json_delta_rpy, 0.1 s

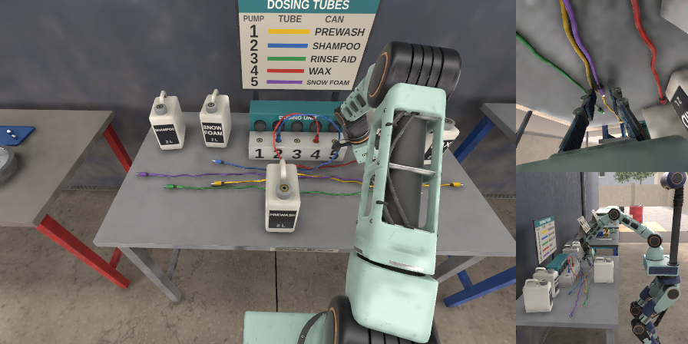R 550 -256 808, -15 -53 -84, 99 -12 -10, 30. Base. Camera -2 137 1450, 66 2 -75, 3 -100 0

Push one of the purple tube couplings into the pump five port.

{"arm": {"grip": 0.00}}
